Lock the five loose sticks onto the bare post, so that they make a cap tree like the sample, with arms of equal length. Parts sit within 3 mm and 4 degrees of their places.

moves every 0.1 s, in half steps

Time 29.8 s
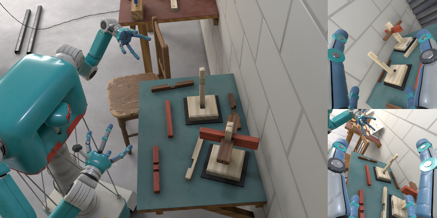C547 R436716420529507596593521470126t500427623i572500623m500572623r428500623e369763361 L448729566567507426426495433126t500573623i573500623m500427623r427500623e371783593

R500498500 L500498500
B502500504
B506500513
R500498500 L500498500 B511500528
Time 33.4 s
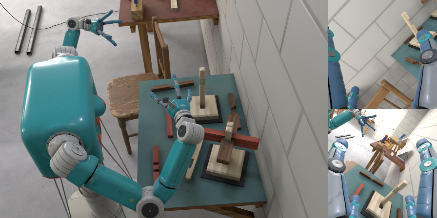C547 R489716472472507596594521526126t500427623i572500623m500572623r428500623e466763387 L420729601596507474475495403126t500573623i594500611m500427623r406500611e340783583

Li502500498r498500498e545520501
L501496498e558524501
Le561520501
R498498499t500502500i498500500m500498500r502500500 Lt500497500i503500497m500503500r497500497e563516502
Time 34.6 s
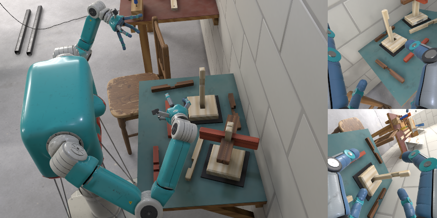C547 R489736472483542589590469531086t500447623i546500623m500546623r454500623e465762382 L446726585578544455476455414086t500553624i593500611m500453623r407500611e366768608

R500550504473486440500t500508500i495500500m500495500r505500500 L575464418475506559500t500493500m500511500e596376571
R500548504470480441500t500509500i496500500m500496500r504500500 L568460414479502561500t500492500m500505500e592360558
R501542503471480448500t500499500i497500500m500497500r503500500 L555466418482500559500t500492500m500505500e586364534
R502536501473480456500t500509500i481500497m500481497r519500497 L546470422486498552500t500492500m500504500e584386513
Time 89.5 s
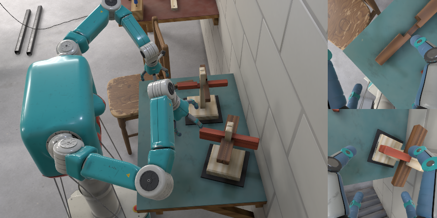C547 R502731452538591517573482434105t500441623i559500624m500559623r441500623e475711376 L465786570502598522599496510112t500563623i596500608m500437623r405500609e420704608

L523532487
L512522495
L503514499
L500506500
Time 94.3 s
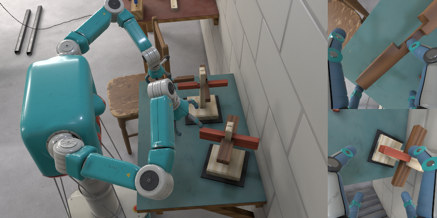C547 R502731452538591517573482434105t500441623i559500624m500559623r441500623e475711376 L469789570512597520599490492096t500556623i575500622m500446623r418500619e420704608

L503390490505560487500
L508384486507566488500
L514386482509566491500
L523388478510564494500e475456496
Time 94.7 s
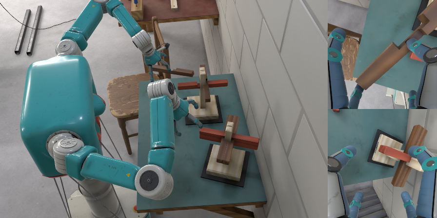C547 R502731452538591517573482434105t500441623i559500624m500559623r441500623e475711376 L471765567529594514583482447096t500556623i575500622m500446623r418500619e409693612

L534392475510562498500e491456486
L545398470511562501500
L557406465512560504500
L570418462510556507500
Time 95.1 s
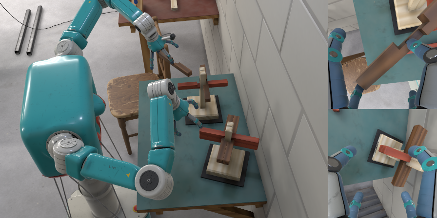C547 R502731452538591517573482434105t500441623i559500624m500559623r441500623e475711376 L481743561534594507549488414096t500556623i575500622m500446623r418500619e411685607

L581430459507552508500
L588444458507550508500
L592458458507546508500
L588474463504538509500
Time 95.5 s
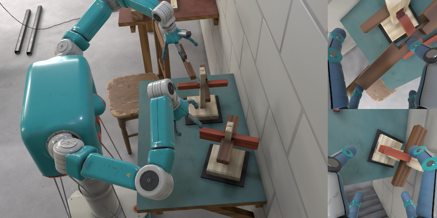C547 R502731452538591517573482434105t500441623i559500624m500559623r441500623e475711376 L500731551528596499514495401096t500556623i575500622m500446623r418500619e427684595

L577490471501530507500
L559504479501520503500
L535516489502510501500
L518516496
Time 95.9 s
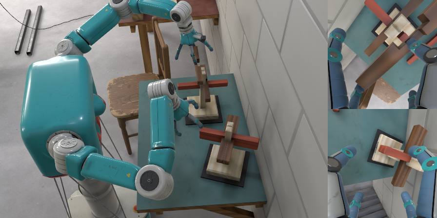C547 R502731452538591517573482434105t500441623i559500624m500559623r441500623e475711376 L514732546523597496498497400096t500556623i575500622m500446623r418500619e438687583

L507512499
L502506501
hold
hold
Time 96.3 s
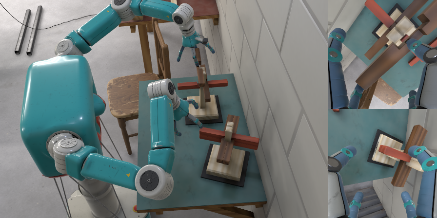C547 R502731452538591517573482434105t500441623i559500624m500559623r441500623e475711376 L515734546524597496497497400096t500556623i575500622m500446623r418500619e439689583

hold
hold
L499498502497502501500
L498498504
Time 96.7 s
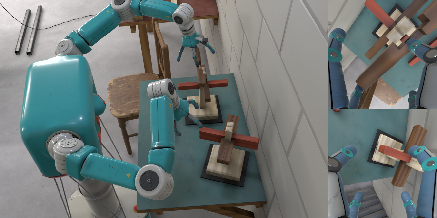C547 R502731452538591517573482434105t500441623i559500624m500559623r441500623e475711376 L515734546523597495497496400096t500556623i575500622m500446623r418500619e439689583

L499500506497500501500
L499504506496500503500
L500510504
L500512500
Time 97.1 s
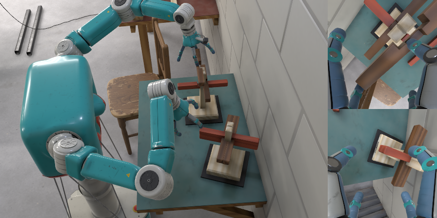C547 R502731452538591517573482434105t500441623i559500624m500559623r441500623e475711376 L516736548522597493497494400096t500556623i575500622m500446623r418500619e439690584

L498514499
L498516499
L497520501e498502504
L498526499
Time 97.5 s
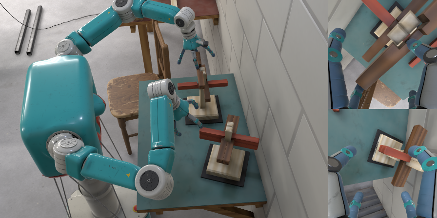C547 R502731452538591517573482434105t500441623i559500624m500559623r441500623e475711376 L516741548522597494497494400096t500556623i575500622m500446623r418500619e439691584

L498532499
L498538499
L498538499
L498538499
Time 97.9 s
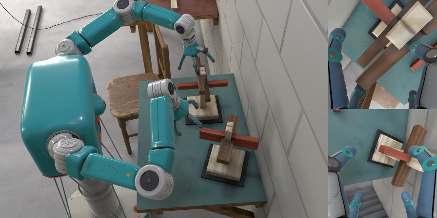C547 R502731452538591517573482434105t500441623i559500624m500559623r441500623e475711376 L516749547522597494497494400096t500556623i575500622m500446623r418500619e440695585

L500530500
L500522500
L498516499
L498512499
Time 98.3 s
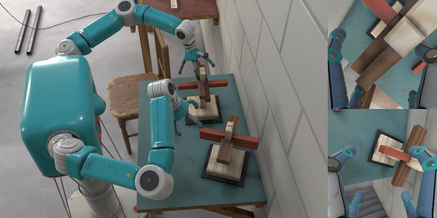C547 R502731452538591517573482434105t500441623i559500624m500559623r441500623e475711376 L516755547522597493497494400096t500556623i575500622m500446623r418500619e441698586

L497512501
L498512499
L500510500
L498510499
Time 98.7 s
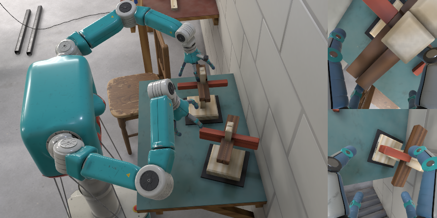C547 R502731452538591517573482434105t500441623i559500624m500559623r441500623e475711376 L516759547522597493497494400096t500556623i575500622m500446623r418500619e441699586

L498506499
L497502501
hold
L498498499
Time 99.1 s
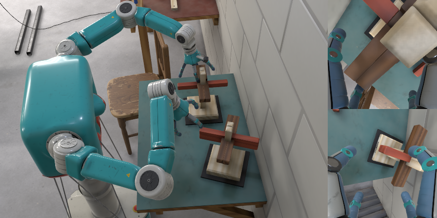C547 R502731452538591517573482434105t500441623i559500624m500559623r441500623e475711376 L516760548522597493497494400096t500556623i575500622m500446623r418500619e441700586

hold
hold
Lt500471496m500542491r501500500
Lt500490500m500515500
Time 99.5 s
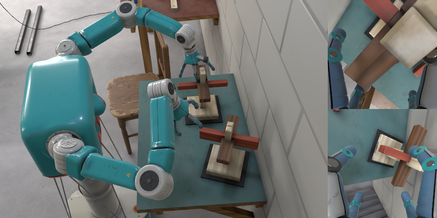C547 R502731452538591517573482434105t500441623i559500624m500559623r441500623e475711376 L516760547522597493497494400096t500556623i575500622m500446623r418500619e441700586

Lt500501500m500499500r499500500
Lt500502500m500498500
Lt500503500m500497500r499500500
Lt500503500m500497500
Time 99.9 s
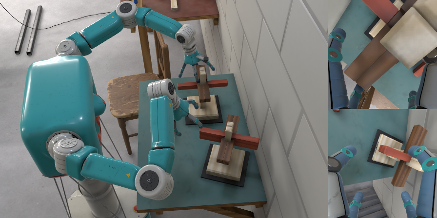C547 R502731452538591517573482434105t500441623i559500624m500559623r441500623e475711376 L516760547522597493497494400102t500559623i575500622m500443623r417500619e441700586

Lt500506500i509500495m500493500r495500497
Li512500494m500494500r492500494
Lt500502500i515500491m500496500r493500495
Lt500499500i511500493r494500496
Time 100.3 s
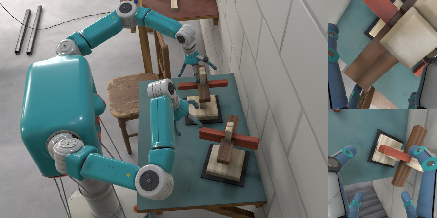C547 R502731452538591517573482434105t500441623i559500624m500559623r441500623e475711376 L516760547522597493497494400113t500564623i586500616m500437623r413500616e441700586

Li509500494r490500492
Li506500496r493500494
Li505500496r496500496
L497496501r497500497
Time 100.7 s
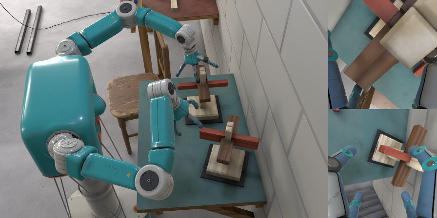C547 R502731452538591517573482434105t500441623i559500624m500559623r441500623e475711376 L516760547522597493497494400112t500563623i595500610m500437623r406500610e441700586

L496492500r498500498
L494484499
L491472500i502500498
L487462500
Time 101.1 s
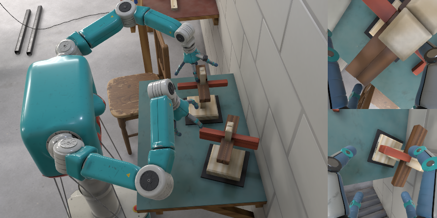C547 R502731452538591517573482434105t500441623i559500624m500559623r441500623e475711376 L515757547522597493497494400112t500563623i595500610m500437623r404500609e440699586

L487458500
L487462500
L488470501
L491480500
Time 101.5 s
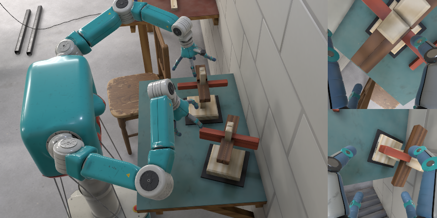C547 R502731452538591517573482434105t500441623i559500624m500559623r441500623e475711376 L513750548522597493497494400112t500563623i595500610m500437623r404500609e438695588

L496490500
L498494499
hold
hold
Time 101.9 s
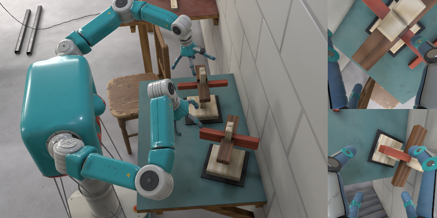C547 R502731452538591517573482434105t500441623i559500624m500559623r441500623e475711376 L512749548522597493497494400112t500563623i595500610m500437623r404500609e438694588

hold
Lt500502500i499500501m500498500r503500502
Lt500505501i491500507m500495501r510500508
Lt500508500i483500511m500492500r518500512
